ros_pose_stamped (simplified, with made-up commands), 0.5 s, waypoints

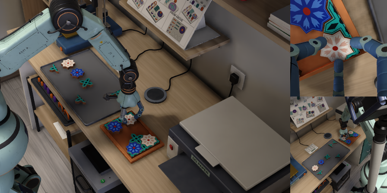R 472 -173 36, 1 0 -100, 87 50 1, 44, tips 0 -30 147, 26 15 146, -26 15 147. Base. Camera -239 -1265 1372, 43 59 -68, 82 -57 3
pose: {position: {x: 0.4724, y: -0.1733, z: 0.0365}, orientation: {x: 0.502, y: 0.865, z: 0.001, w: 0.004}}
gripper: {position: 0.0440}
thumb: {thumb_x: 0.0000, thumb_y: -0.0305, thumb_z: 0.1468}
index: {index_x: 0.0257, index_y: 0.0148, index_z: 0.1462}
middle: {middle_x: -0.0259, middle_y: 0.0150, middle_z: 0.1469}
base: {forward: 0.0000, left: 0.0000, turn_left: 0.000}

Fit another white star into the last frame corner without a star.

pose: {position: {x: 0.4718, y: -0.1681, z: 0.0483}, orientation: {x: 0.502, y: 0.865, z: -0.001, w: 0.004}}
gripper: {position: 0.0515}
thumb: {thumb_x: 0.0000, thumb_y: -0.0346, thumb_z: 0.1466}
index: {index_x: 0.0290, index_y: 0.0165, index_z: 0.1463}
middle: {middle_x: -0.0299, middle_y: 0.0170, middle_z: 0.1468}
base: {forward: -0.0001, left: 0.0001, turn_left: 0.000}
